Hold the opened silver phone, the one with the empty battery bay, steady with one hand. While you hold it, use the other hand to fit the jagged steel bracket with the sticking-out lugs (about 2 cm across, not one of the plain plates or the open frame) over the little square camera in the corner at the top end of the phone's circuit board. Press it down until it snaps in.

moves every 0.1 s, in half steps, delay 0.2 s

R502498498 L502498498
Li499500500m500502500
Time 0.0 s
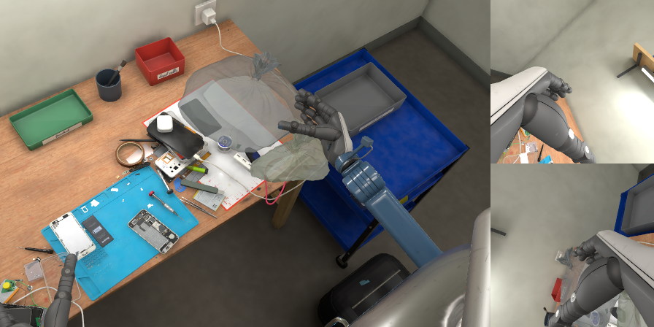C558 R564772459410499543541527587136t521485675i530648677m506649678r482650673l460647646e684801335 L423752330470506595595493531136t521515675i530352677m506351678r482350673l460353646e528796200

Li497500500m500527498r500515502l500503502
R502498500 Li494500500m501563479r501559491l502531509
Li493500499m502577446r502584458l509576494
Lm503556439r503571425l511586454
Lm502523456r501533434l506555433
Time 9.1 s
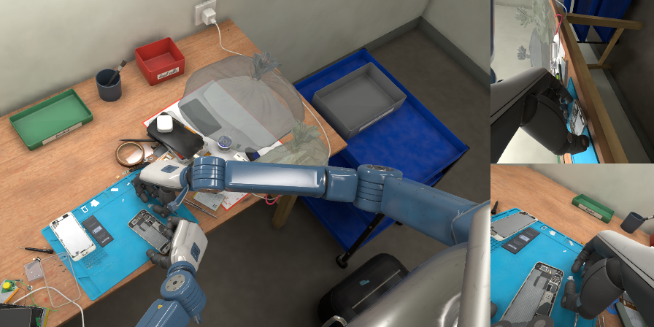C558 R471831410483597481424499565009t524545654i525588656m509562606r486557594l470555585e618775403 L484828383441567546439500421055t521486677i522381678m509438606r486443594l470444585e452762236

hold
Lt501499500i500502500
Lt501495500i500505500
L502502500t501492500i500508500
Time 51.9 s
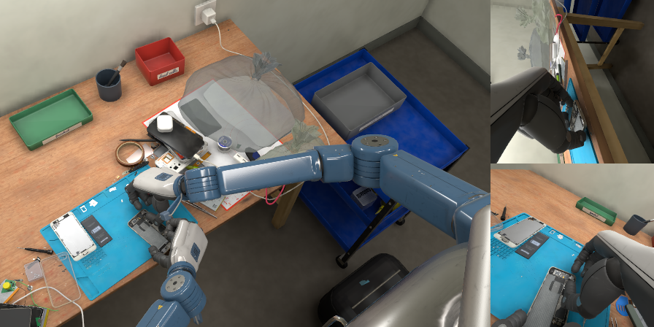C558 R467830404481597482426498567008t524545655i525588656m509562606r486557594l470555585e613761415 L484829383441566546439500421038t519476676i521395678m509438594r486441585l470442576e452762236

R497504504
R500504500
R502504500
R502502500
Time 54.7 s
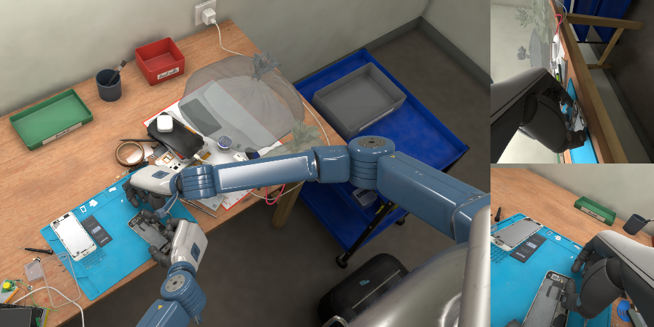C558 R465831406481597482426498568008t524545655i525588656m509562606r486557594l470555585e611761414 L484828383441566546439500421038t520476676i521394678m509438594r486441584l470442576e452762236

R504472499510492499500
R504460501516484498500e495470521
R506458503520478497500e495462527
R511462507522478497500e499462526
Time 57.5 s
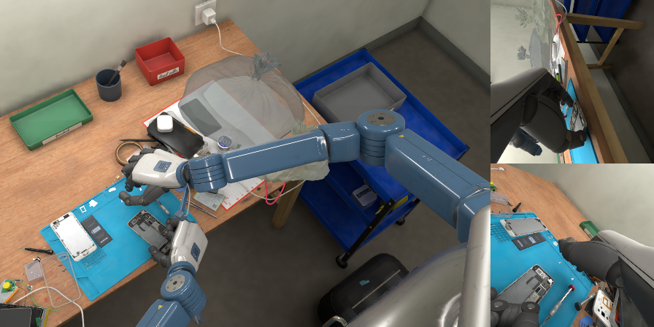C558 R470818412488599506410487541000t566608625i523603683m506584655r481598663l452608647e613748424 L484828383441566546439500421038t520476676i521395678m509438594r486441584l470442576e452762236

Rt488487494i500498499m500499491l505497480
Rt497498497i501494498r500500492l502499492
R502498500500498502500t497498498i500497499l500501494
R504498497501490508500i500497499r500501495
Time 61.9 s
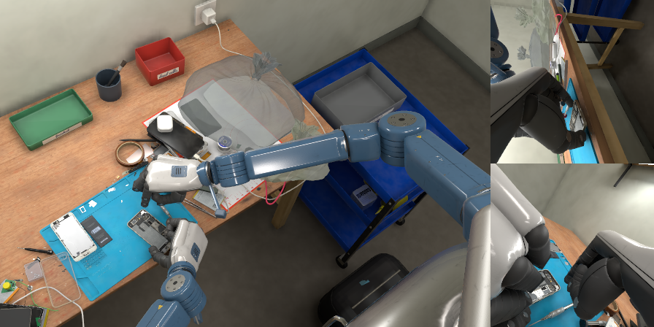C558 R469818408457590499410457503000t530563614i525567676m509562606r486557594l469555585e629750426 L484828383441566546439500421038t520476676i521395678m509438594r486441584l470442576e452762236

R510484513501522480500
R510488513500518482500
R507492509500514488500
hold
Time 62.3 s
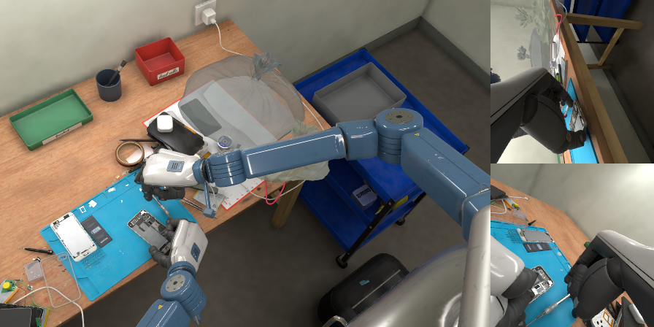C558 R472815411471596505406471519000t530563614i525567676m509562606r486557594l469555585e626749427 L484828383441566546439500421038t520476676i521395678m509438594r486441584l470442576e452762236

hold
hold
hold
hold
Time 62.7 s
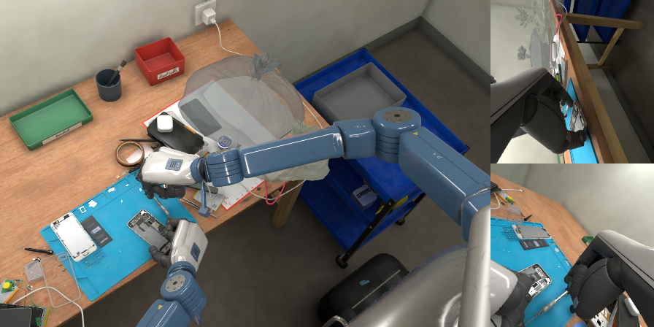C558 R472815412475597506406474524000t530563614i525567676m509562606r486557594l469555585e624748427 L484828383441566546439500421038t520476676i521395678m509438594r486441584l470442576e452762236

hold
hold
hold
hold
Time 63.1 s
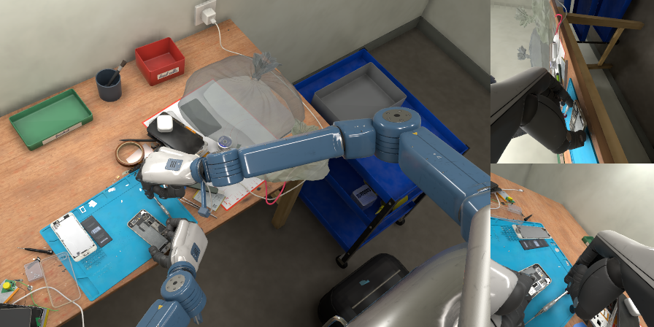C558 R472815412475597507406474524000t530563614i525567676m509562606r486557594l469555585e624748427 L484828383441566546439500421038t520476676i521395678m509438594r486441584l470442576e452762236

hold
hold
hold
hold
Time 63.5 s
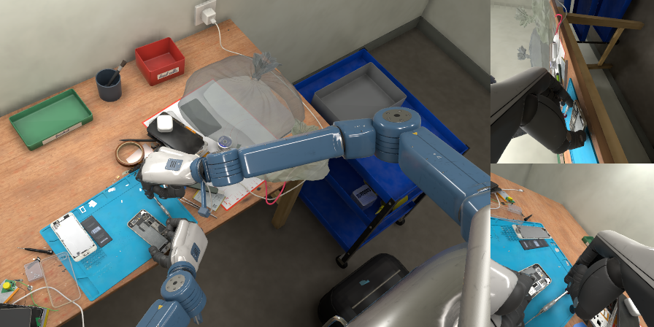C558 R472815412475597507406474523000t530563614i525567676m509562606r486557594l469555585e624748427 L484828383441566546439500421038t520476676i521395678m509438594r486441584l470442576e452762236

hold
hold
hold
hold
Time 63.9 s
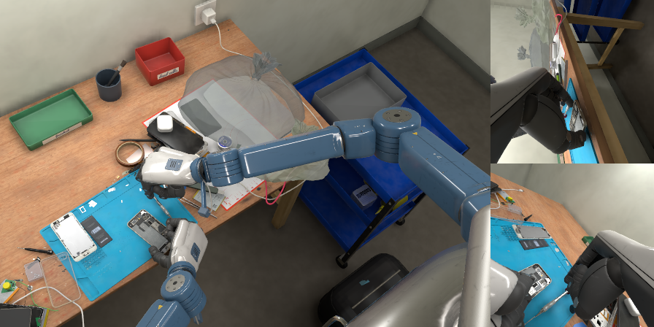C558 R472815412475597507406474523000t530563614i525567676m509562606r486557594l469555585e624748427 L484828383441566546439500421038t520476676i521395678m509438594r486441584l470442576e452762236

hold
hold
hold
hold
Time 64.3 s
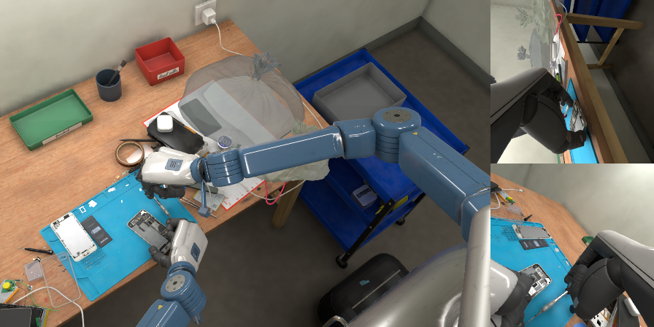C558 R472815412475597507406474523000t530563614i525567676m509562606r486557594l469555585e624748427 L484828383441566546439500421038t520476676i521395678m509438594r486441584l470442576e452762236

hold
hold
hold
hold
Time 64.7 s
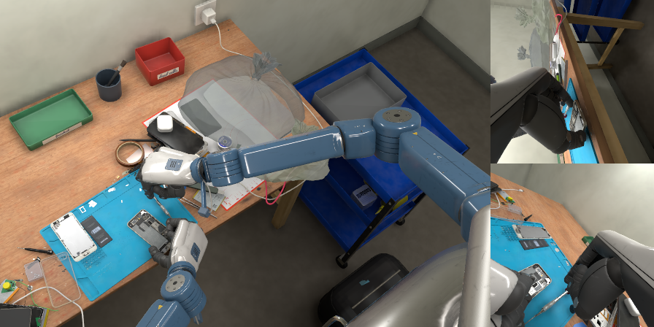C558 R472815412475597507406474523000t530563614i525567676m509562606r486557594l469555585e624748427 L484828383441566546439500421038t520476676i521395678m509438594r486441584l470442576e452762236

hold
hold
R502500498499490508500
R501502494500480518500
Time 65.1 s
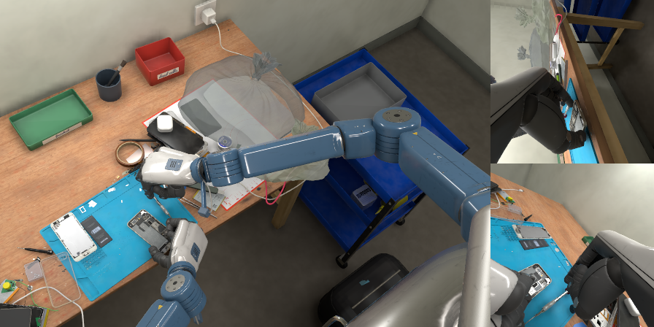C558 R472815412475597507406474523000t530563614i525567676m509562606r486557594l469555585e624748427 L484828383441566546439500421038t520476676i521395678m509438594r486441584l470442576e452762236

R503506494499476524500
R501506492497472527500
R501506492498472529500
R499506494498472529500
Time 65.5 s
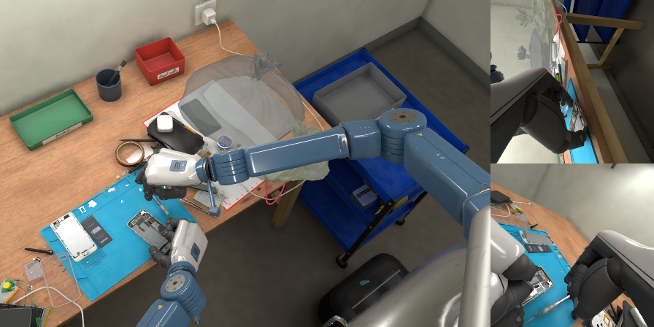C558 R471816411463593502408463511000t530563614i525567676m509562606r486557594l469555585e628749427 L484828383441566546439500421038t520476676i521395678m509438594r486441584l470442576e452762236

R499510490498472529500
R497512492498472529500
R499518492495470527500
R499520494497472527500
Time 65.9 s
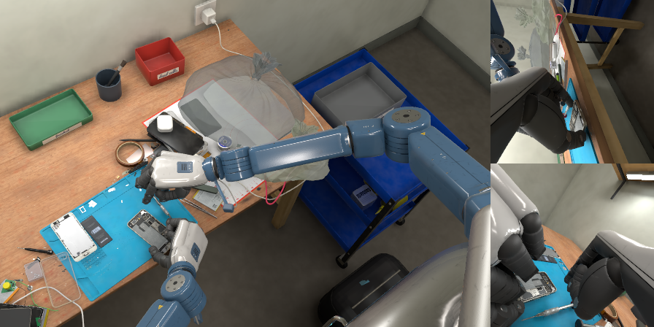C558 R470817409446584493416446493000t530563614i525567676m509562606r486557594l469555585e631748428 L484828383441566546439500421038t520476676i521395678m509438594r486441584l470442576e452762236

R499526494497478523500
R501530492498484514500
R499518496499490508500
R500504498
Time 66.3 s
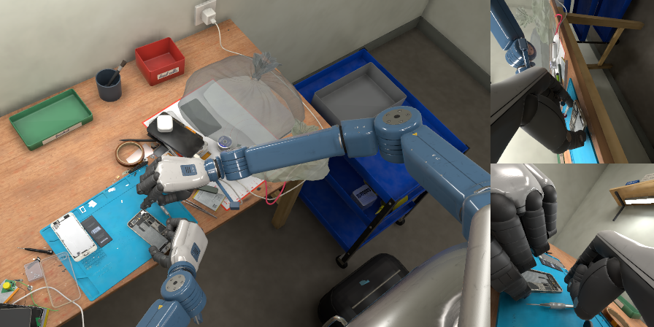C558 R468822407435573481429432479000t530563614i525567676m509562606r486557594l469555585e626748427 L484828383441566546439500421038t520476676i521395678m509438594r486441584l470442576e452762236

hold
hold
hold
R502506500
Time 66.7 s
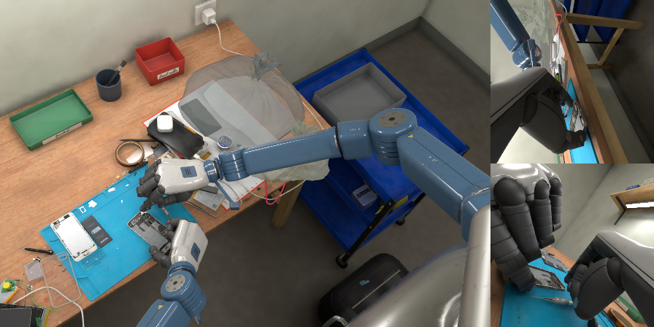C558 R468823407434572479432430477000t530563614i525567676m509562606r486557594l469555585e624749426 L484828383441566546439500421038t520476676i521395678m509438594r486441584l470442576e452762236

R502514500
R502516500
R502510500
R502508498
